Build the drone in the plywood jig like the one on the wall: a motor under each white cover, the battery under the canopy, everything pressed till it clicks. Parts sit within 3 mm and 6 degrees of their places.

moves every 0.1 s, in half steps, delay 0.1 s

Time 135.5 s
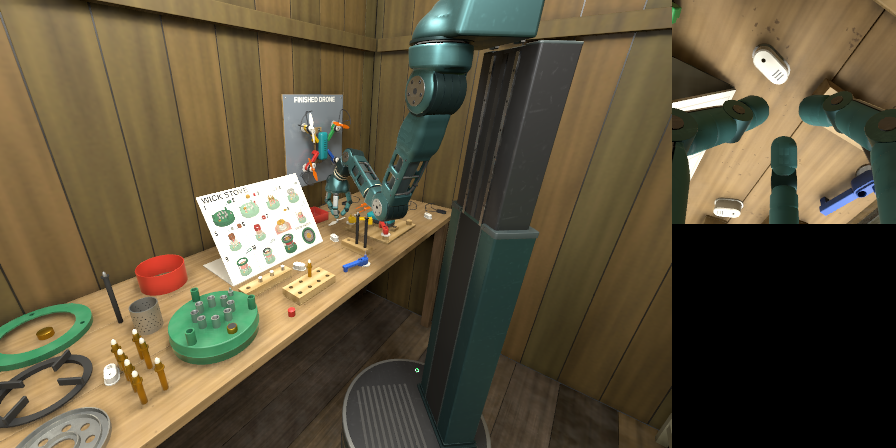C523 R501612528501600502581501441023t500480652i517510652m483510652e544579462

R427502398498466499500
R428500398497464501500
R428500398497464501500
R428500398497464501500
R428502398497462501500
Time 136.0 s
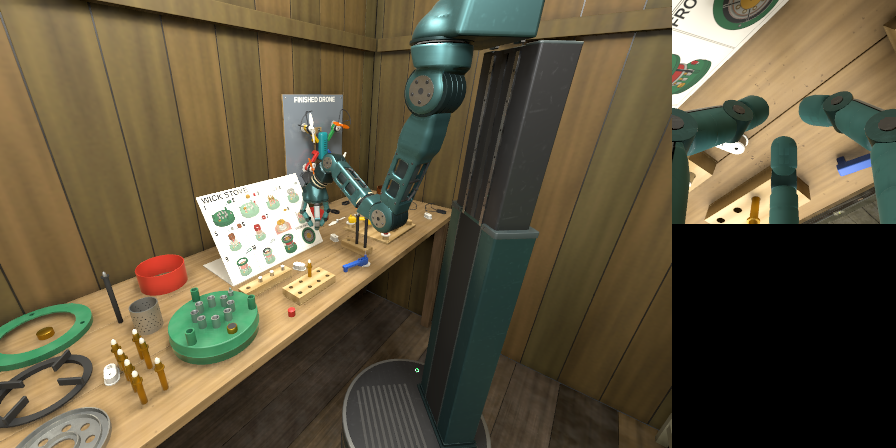C523 R482612500501600502596500471023t500480652i517510652m483510652e541581452

R428500398497462501500
R428500398497462501500
R428500400497462501500
R428500400497464501500
R428506400497466501500
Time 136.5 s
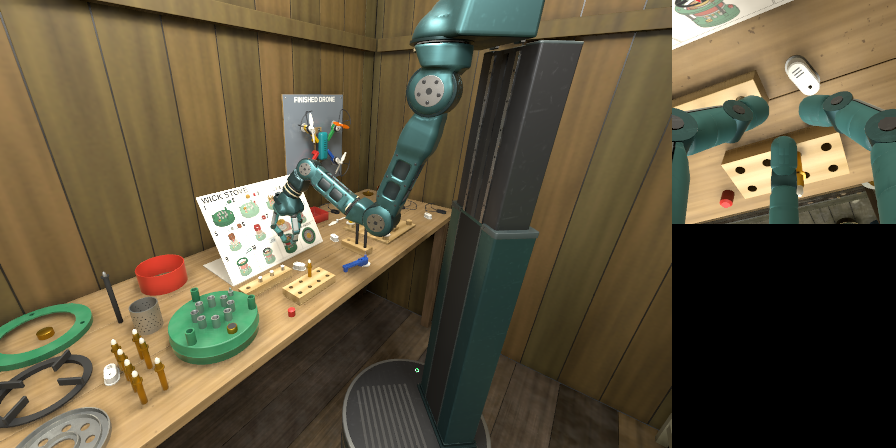C523 R462612472501600501600499507023t500480652i517510652m483510652e534580447

R430514401499466502500
R439524411499470502500
R449536428498478499500
R462544448498484499500
R478546470499490502500
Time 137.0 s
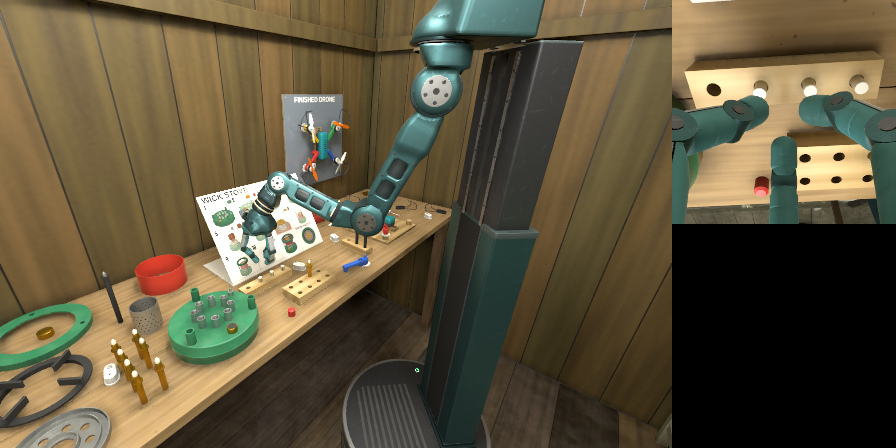C523 R446620450502600501595498532023t500480652i517510652m483510652e525578442

R490534487
R498516495
hold
hold
hold
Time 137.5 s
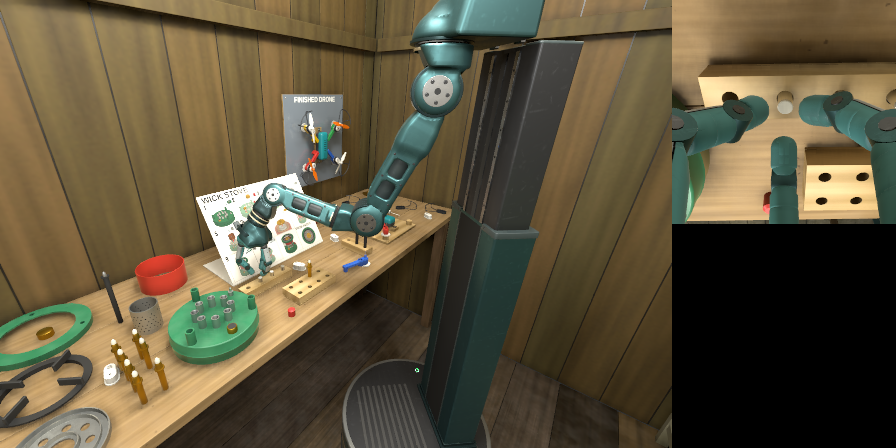C523 R445624448500600501594500533023t500480652i517510652m483510652e525578441

R501516503
R502530501497498501500
R503534499
R502528501500500500500
R500516500
R500506500
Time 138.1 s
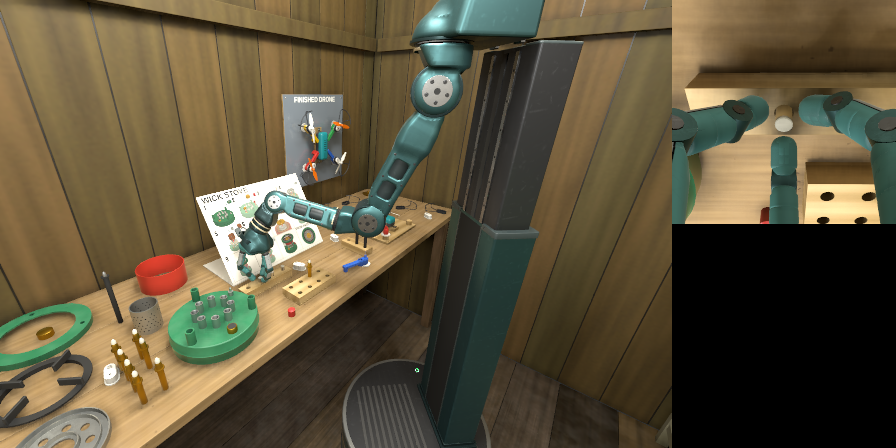C523 R445631448500600500594500534023t500480652i517510652m483510652e526578441

hold
Rt500502500i498499500m502499500
Rt500504500i496498500m504498500
hold
Rt500504500i496498500m504497500
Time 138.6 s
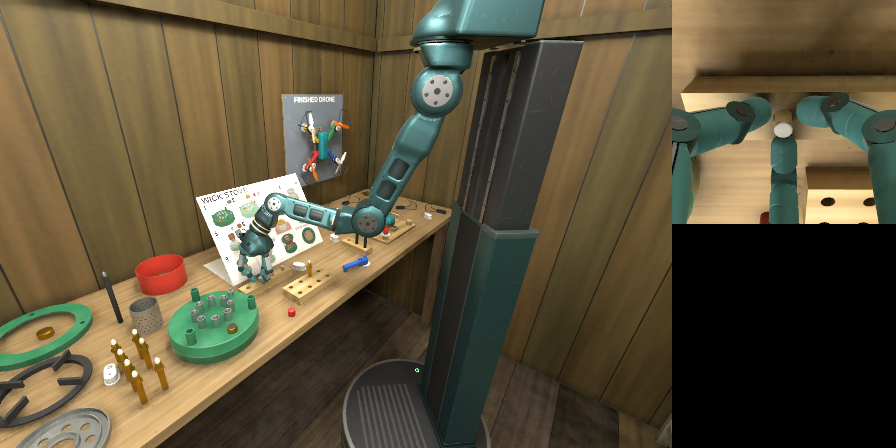C523 R445632448500600500594500534017t500483652i515509652m485508653e527578441

Rt500504500i496498500m504497500
Rt500504500i496498500m504497500
Rt500504500i496497500m505497500
Rt500499501i495497500m500500499
R500500500t500502499i496498498m504498498
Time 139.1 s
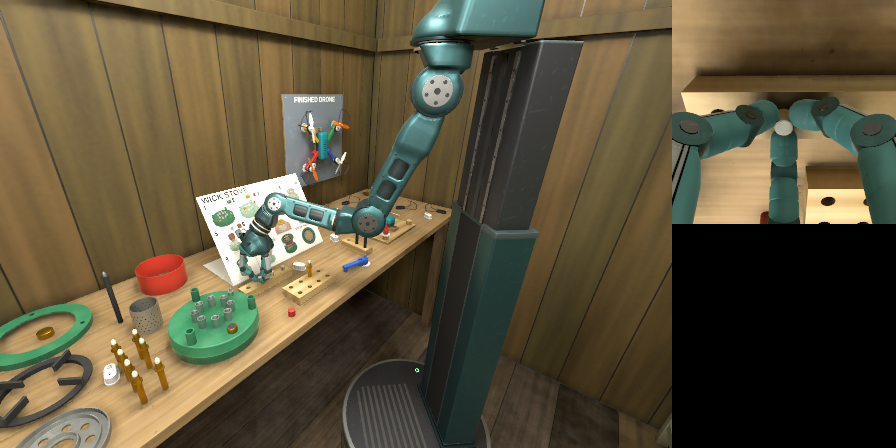C523 R445632448500600500594500534009t500487653i511506653m489507653e527578441

Rt500506497i493496495m508495495
Rt500505497i497498497m506496497
Rt500504498
hold
hold
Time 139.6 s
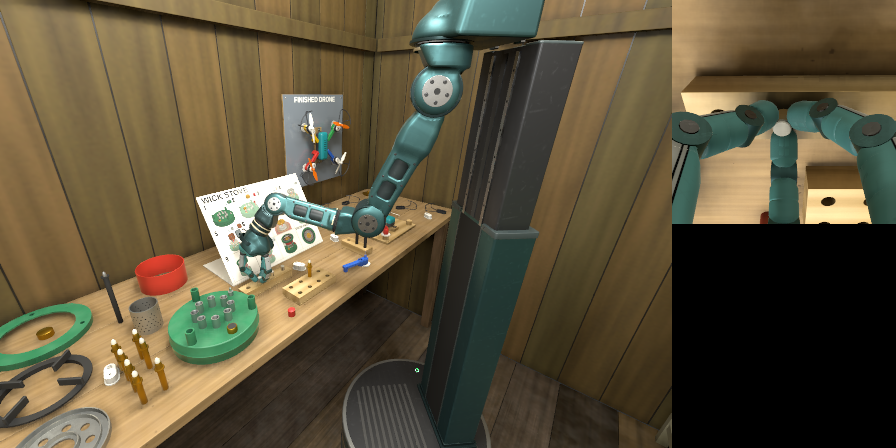C523 R445632448500600500594500534008t500487652i510506652m489506653e527578441

R500478500
R501454503
R503438519500504500500
R509432538500512500500m505496497
R516438569500520500500t500504498i496497498m505496497
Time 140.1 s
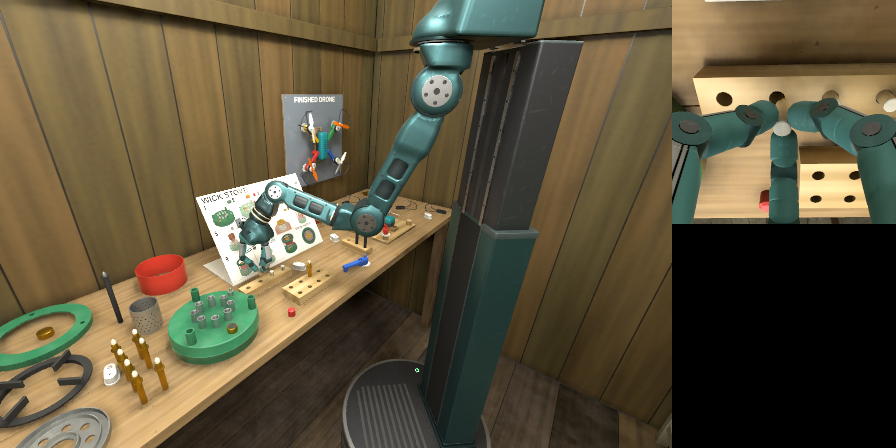C523 R446619452500600500595500530008t500487652i510506652m489506653e526578443

R524452596500528500500t500505498m506495497
R535470611501532498500i495497497m506495496
R545484615501534498500m506495496
R554494614500536500500t500505497m506495496
R560500608501536498500i495497497m506495496
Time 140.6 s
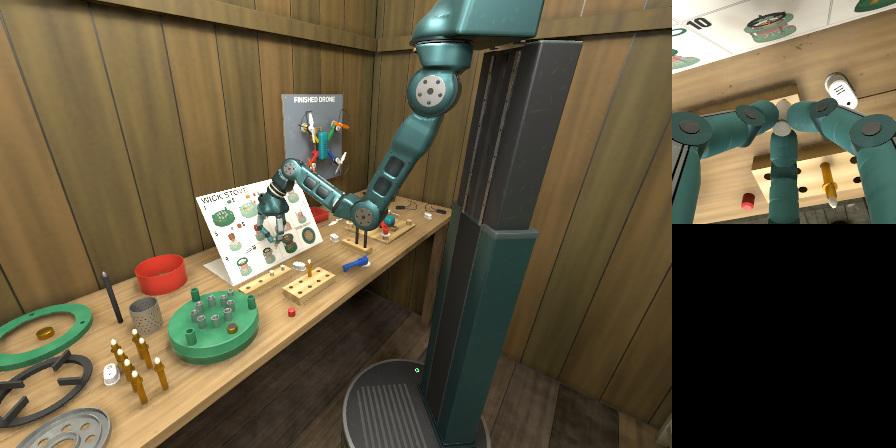C523 R457612481499600499600501500008t500487652i510506652m489506652e529578451

R566500604501536498500m506495497
R572500602501536498500m506495497
R580500596502536501500m506495497
R585500590502536501500t500505498i497497498m505495497
R592500584501536498500t500504499i498498499m504496498
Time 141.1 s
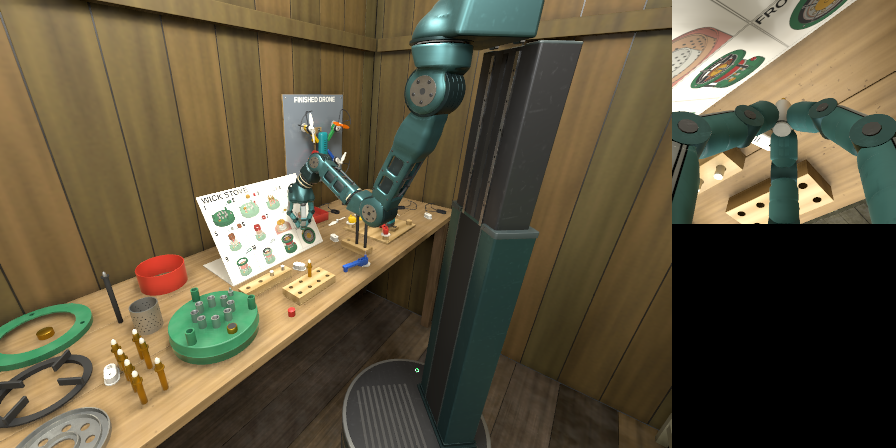C523 R478612509499600499594501466008t500487652i510506652m489506652e537579458

R596500579501536498500t500504498i497497498m505495497
R600500574501538498500i497497498m505495497
R604500567501538498500t500505498i496497498m505495497
R610500559503536499500i496497498m505495497
R613500551503536499500t500505498i496497498m505494497
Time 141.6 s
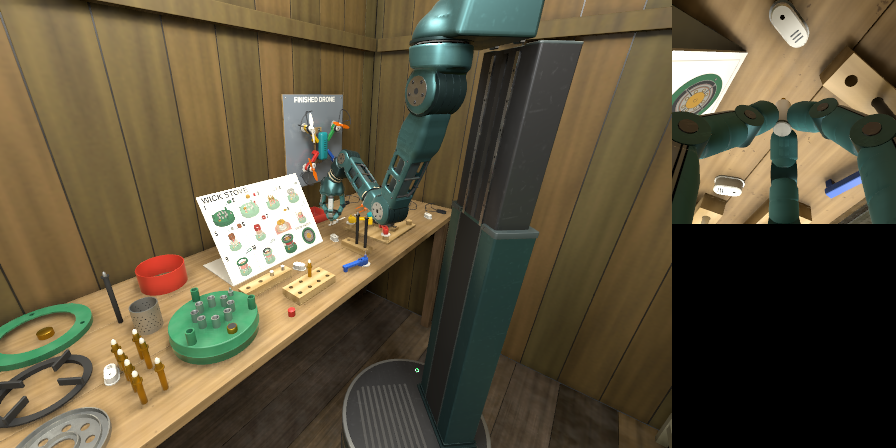C523 R506612528499600500576500435008t500487652i510506652m489506652e546579462

R616500544501538498500t500506497i496496497m506494496
R617498536501538498500i496496497m506494496
R618500528501536498500m506494496
R617500521501536498500t500505498i496497498m506494497
R604500514500532500500i496497498m506494497
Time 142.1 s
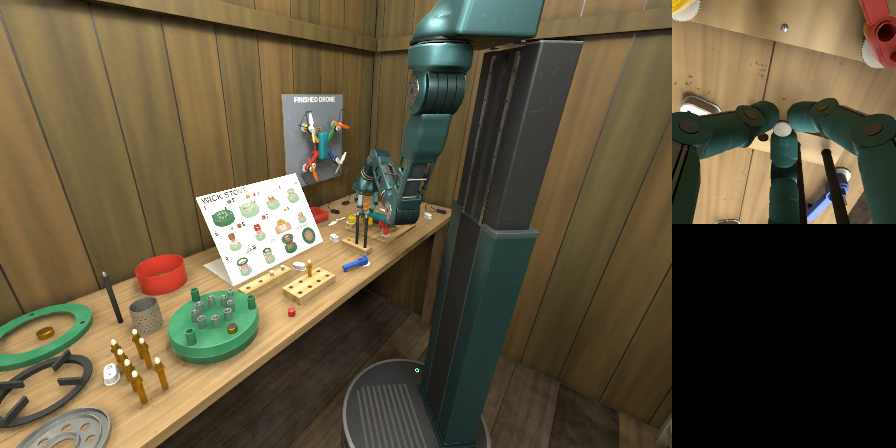C523 R538612538500600500549500413007t500487652i510506652m489506652e555580462

R590502506500528500500i496497498m506494496
R566512501501520498500t500506497i496497498m506494496
R545518501499514497500i496497498m506494496
R522514500499508497500i496496498m505494497
R506504500i496496498m505494497
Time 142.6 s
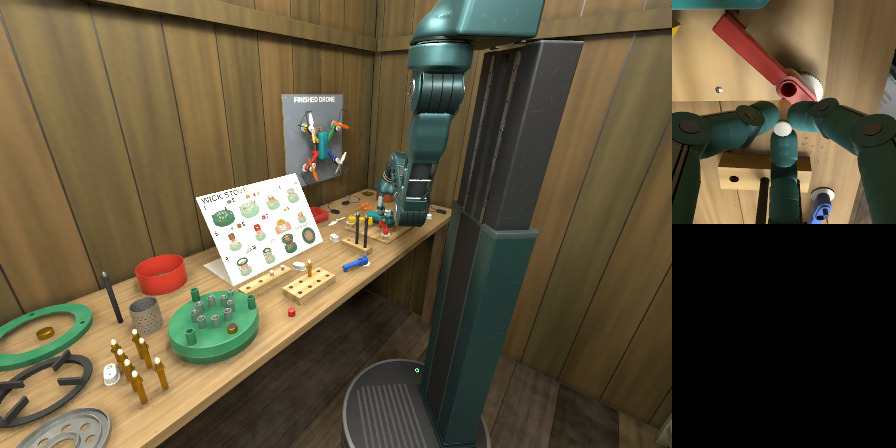C523 R555615538500600499532500405008t500487652i510506652m490506652e559581460

Ri496496498m506494497
Rm506494496
R500502500i496497498m506494496
R501512498499500504500i496497498m506494496
R501522496497500507500i496497497m506494496
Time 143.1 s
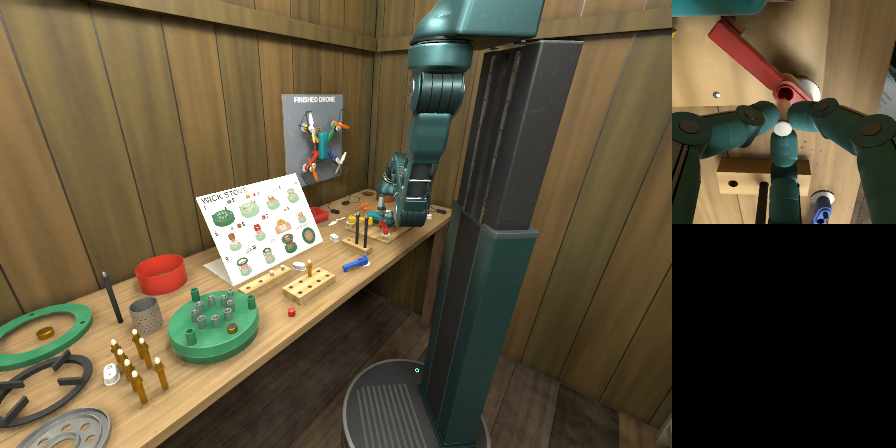C523 R555616538499600499532500405008t500487652i510506652m489506653e559581460

R501522498i496497497m506494496
R500516500i496497498m506494497
R500514500i497497498m506494496
R501514498i497497498m506494496
Ri496497498m506493496
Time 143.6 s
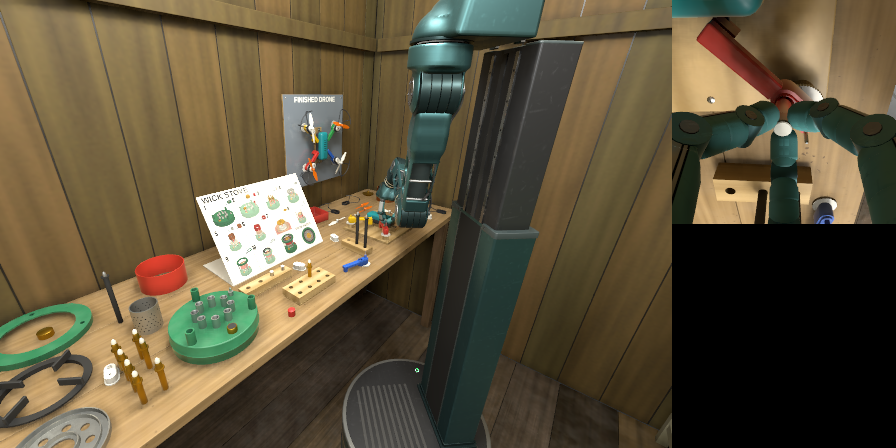C523 R555621538497600498532499405008t500487652i510506652m490506652e559581459

R500502500i496497498m505494496
Ri497497498m505494496
Ri497497498m505494496
R500502500i497497498m506493496
R500508500i497497498m506493496
R500514500i497497499m505494497
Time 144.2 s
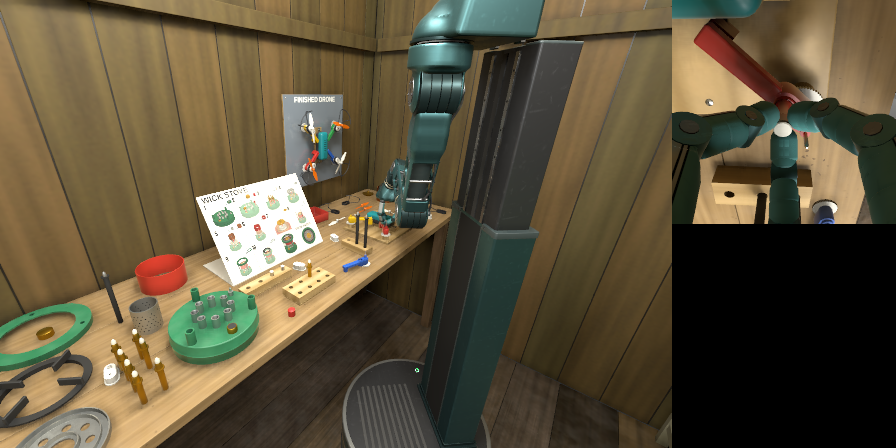C523 R555621538497600499532500405007t500488652i510506652m489506652e559581459

R500518500i497497499m505494497
R500518500i497497499m505494497
R500514500i496497498m505494497
Ri496497498m505493497
Ri496497498m505493497
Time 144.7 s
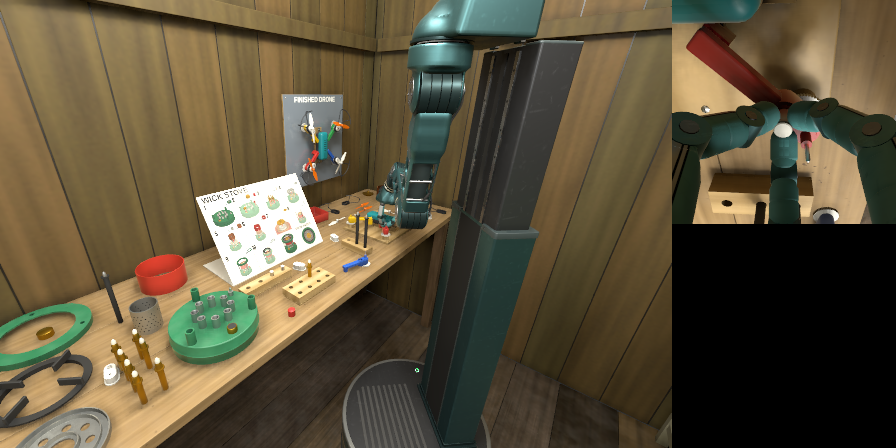C523 R555624538497600498532499405007t500488652i510506652m489506652e559581458

Ri497497498m505493497
Rt500504498i497497498m504495497
Rt500501499i499499499m501498499
Rt500499500i501500500m499500500
Rt500499500i501501500m499501500
Rt500498500i502501500m498501500
Rt500498500i502501500
hold
Ri502501500m499501500
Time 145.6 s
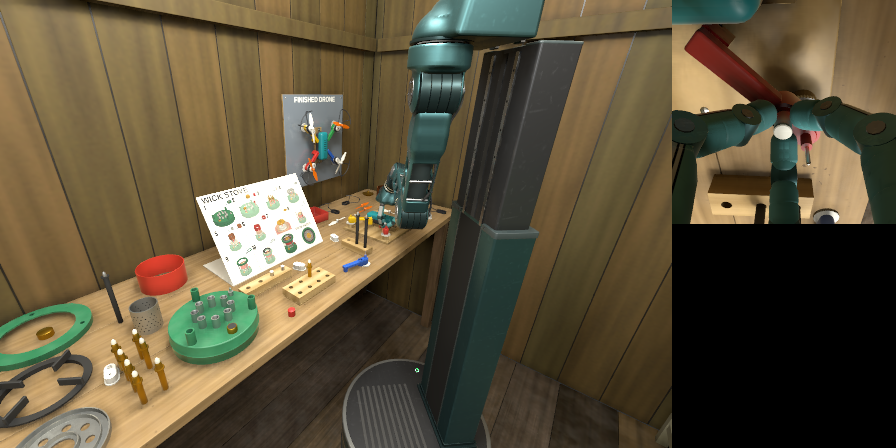C523 R555625538497600498532499405013t500485652i513507652m487508652e559582458

R500496500t500501501i498499500m502499500
R498480499t500503501i496498500m504498500
R498460499t500504500
R489444496497494501500t500505500i496498500m504497500
R476434495497488501500t500505500i501501500m504497500
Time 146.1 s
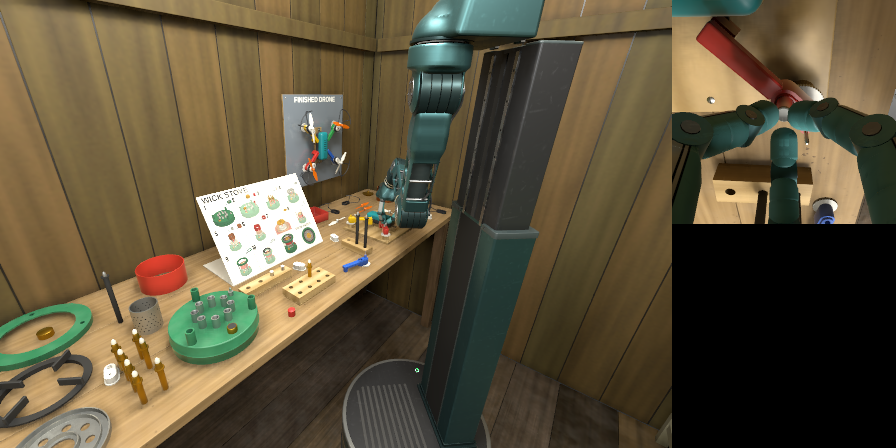C523 R554617538497600498534499406006t500488652i510505652m490506653e559581460

R452430490495480502500t500505500m504497500
R429432483490470503500t500505500m505497500
R412444478488462504500t500502499i497498499m503498498
R400456475488458504500t500505497i491495496m507496495
R396470476486456503500t500506496i490494496m508495494
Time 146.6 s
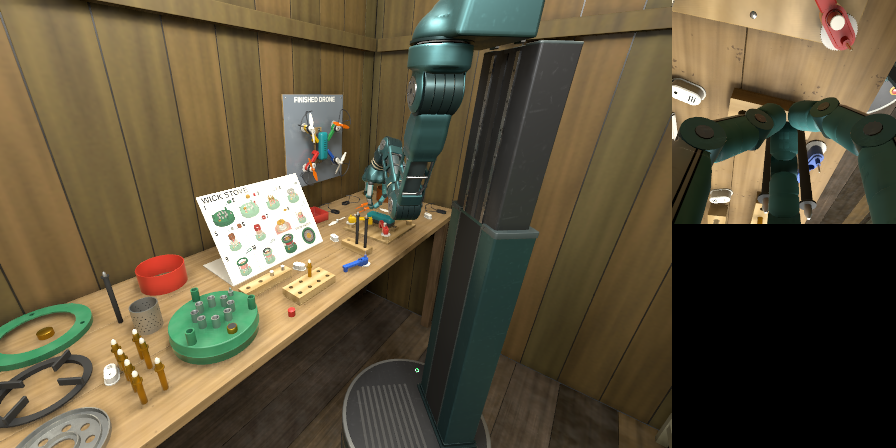C523 R534600533496599489560494420000t500492653i508505652m493504653e554577469

R398484475486456503500t500504498i495497498m505497497
R410500477487462501500i497498499m505497498
R426514481489468500500
R449526488493478501500
R471530493497488501500t500503498i496498498m504497497
